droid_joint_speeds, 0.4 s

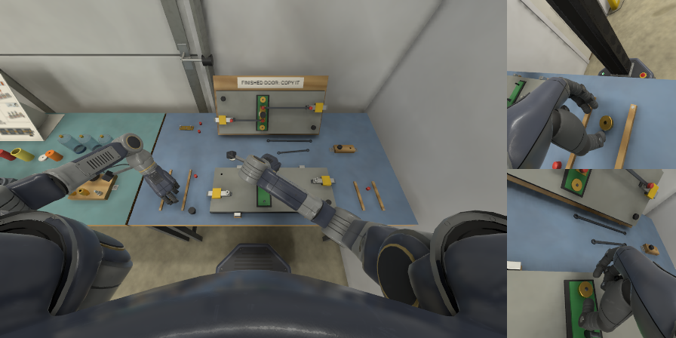R joints 11 25 -67 92 -14 -99 84, 446 -44 61, 0 0 -100, 85 -52 0, 22, tips 15 22 107, 17 72 107, 7 45 70, -10 40 62, -22 40 56. L joints 67 72 -113 73 108 -86 -131, 347 336 45, 0 0 -100, 71 71 0, 37, tips 15 -21 124, 24 -73 125, 7 -73 125, -10 -40 66, -21 -39 60. Torso joints 698. Base. Head 0 60. Camera 100 2 692, 50 0 -87, 0 -100 0

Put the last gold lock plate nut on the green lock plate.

[0.00, 0.00, 0.00, 0.00, 0.00, 0.00, 0.00, 0.79, 0.000, 0.000, 0.000, -0.003, 0.000, 0.000, 0.000, -0.002, 0.003, 0.000, 0.000, 0.005, 0.000, 0.000, 0.004, 0.01, -0.01, -0.01, -0.01, -0.01, 0.00, -0.02, 0.61, 0.000, 0.000, 0.000, 0.000, 0.000, 0.000, 0.000, 0.000, 0.000, 0.000, 0.000, 0.000, 0.000, 0.000, 0.000, 0.000, 0.000, 0.000, 0.000, 0.00, 0.00]
